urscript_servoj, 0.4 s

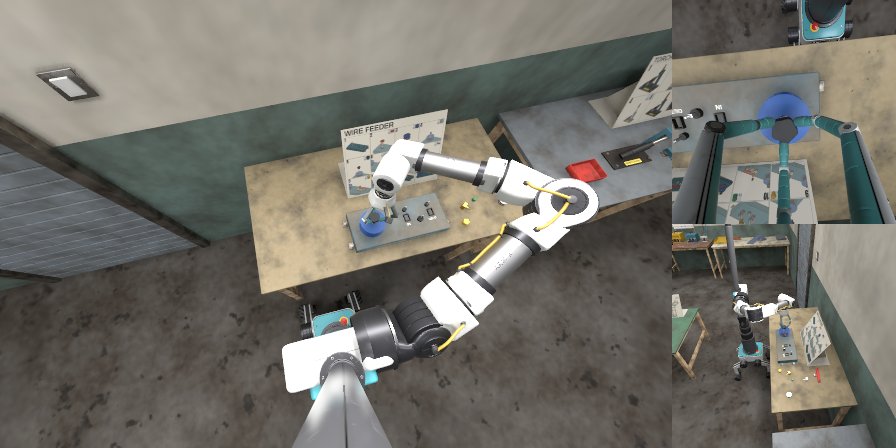R joints 144 58 -138 119 -72 76 174, 419 -243 141, 0 -1 -100, 58 82 -1, 32, tips 0 -21 198, 19 12 199, -21 12 199. Torso joints 277. Base. Camera 116 -23 975, 35 -8 -93, -24 -97 0
servoj([2.5103, 1.0197, -2.4004, 2.0827, -1.2537, 1.3299, 3.0336])
rq_move(208)
set_thumb([0.000, -0.021, 0.198])
set_index([0.019, 0.012, 0.199])
set_middle([-0.021, 0.012, 0.199])
set_torso([0.277])
set_base([0.000, 0.000, 0.0000])

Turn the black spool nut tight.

servoj([2.5047, 1.0205, -2.3932, 2.0780, -1.2525, 1.3325, 3.0189])
rq_move(226)
set_thumb([0.000, -0.020, 0.198])
set_index([0.017, 0.011, 0.198])
set_middle([-0.020, 0.011, 0.199])
set_base([0.000, 0.000, -0.0001])
